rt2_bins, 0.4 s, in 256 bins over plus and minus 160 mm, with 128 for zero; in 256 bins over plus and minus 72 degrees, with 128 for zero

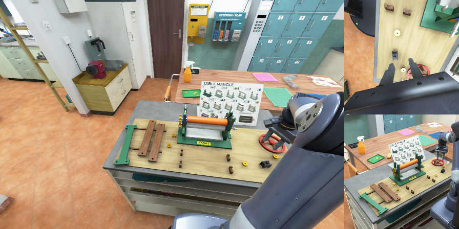R 451 -238 163, 0 0 -100, 87 49 0, 40. Base. Camera 24 164 662, 75 10 -66, 14 -99 0

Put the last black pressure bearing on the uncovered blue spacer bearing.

0 110 107 78 128 127 107 162 128 128 128
